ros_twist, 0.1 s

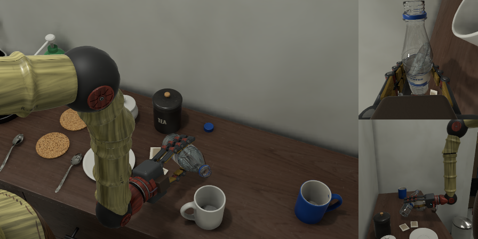R 578 183 108, 87 45 -19, 3 -43 -90, 61. Camera 240 -531 1118, 27 61 -74, 92 -40 1

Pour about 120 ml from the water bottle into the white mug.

twist: {linear: {x: -0.019, y: -0.014, z: -0.017}, angular: {x: 0.18, y: 0.02, z: 0.02}}
gripper: {position: 0.053}
